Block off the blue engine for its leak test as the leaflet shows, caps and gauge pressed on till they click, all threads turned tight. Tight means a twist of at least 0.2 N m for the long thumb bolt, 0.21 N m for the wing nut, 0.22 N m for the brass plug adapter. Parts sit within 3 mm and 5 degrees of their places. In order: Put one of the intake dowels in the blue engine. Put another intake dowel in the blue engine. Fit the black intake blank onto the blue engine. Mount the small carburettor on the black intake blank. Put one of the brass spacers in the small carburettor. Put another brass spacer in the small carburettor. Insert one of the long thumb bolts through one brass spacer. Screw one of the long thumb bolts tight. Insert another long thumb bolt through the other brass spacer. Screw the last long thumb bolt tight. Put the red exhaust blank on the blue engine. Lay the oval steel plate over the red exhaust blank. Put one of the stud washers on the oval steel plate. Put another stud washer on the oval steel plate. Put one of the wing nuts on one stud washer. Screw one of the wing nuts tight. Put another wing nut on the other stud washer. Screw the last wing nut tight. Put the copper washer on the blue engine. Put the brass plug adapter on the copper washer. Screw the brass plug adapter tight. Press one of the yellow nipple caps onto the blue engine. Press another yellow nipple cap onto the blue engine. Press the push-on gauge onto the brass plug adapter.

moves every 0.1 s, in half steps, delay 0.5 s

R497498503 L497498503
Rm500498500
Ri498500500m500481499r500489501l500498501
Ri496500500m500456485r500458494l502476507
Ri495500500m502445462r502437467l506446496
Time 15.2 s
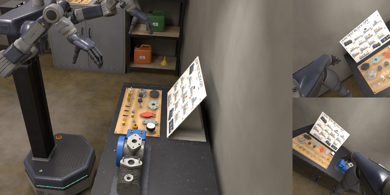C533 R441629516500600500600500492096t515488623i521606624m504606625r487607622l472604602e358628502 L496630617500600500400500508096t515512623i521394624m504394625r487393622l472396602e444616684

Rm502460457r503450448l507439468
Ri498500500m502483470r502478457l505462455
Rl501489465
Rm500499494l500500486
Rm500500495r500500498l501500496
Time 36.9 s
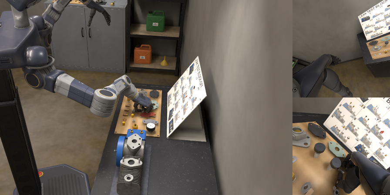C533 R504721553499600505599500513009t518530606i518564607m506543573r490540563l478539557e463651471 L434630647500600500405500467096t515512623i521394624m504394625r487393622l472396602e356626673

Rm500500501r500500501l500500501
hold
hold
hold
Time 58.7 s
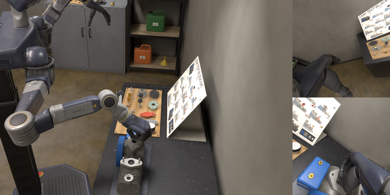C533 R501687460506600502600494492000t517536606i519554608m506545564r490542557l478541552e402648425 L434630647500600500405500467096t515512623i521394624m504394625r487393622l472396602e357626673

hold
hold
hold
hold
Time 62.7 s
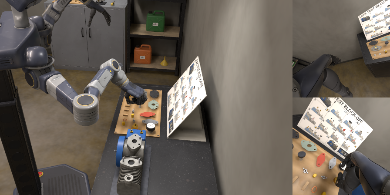C533 R494689529503600501600497493008t517530606i518564608m506543574r490541566l479539559e450644449 L434630647500600500405500467096t515512623i521394624m504394625r487393622l472396602e357626673

R487522599500500502500e521512606
R487522601e513512606
R487524599e504512604
R487524599e497510599
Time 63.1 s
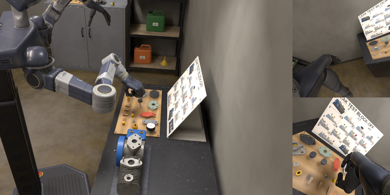C533 R492694551502600501600498493008t517530606i518564608m506543574r490541566l479539559e463645471 L434630647500600500405500467096t515512623i521394624m504394625r487393622l472396602e357626673

R487526599500500500500e489510601
R486530597e481512600
R488534595e474512596
R488534588
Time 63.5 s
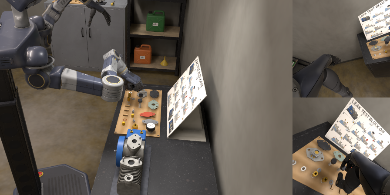C533 R489699574501600500600499492008t517530606i518564608m506543574r490541566l479539559e469647494 L434630647500600500405500467096t515512623i521394624m504394625r487393622l472396602e356626673

R491532561
R495526532
R500514510
hold
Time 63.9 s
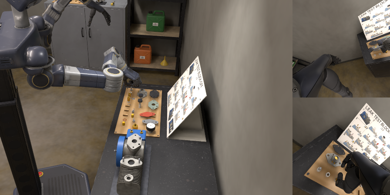C533 R487705596500600500600500492008t517530606i518564608m506543574r490541566l479539559e466650516 L434630648500600500405500467096t515512623i521394624m504394625r487393622l472396602e356626673

R499498496
hold
hold
hold
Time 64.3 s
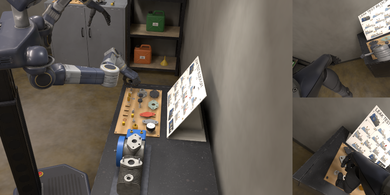C533 R485712608500600500600500492008t517530606i518564608m506543574r490541566l479539559e461653531 L433630648500600500406500467096t515512623i521394624m504394625r487393622l472396602e357626673

R497514497500500502500
R497528495
R497526495
R497514497
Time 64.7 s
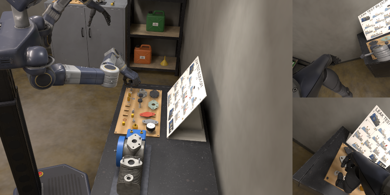C533 R486712608501600500600499492008t517530606i518564608m506543574r490541566l479539559e460653531 L434630647500600500405500467096t515512623i521394624m504394625r487393622l472396602e357626673

hold
hold
hold
hold
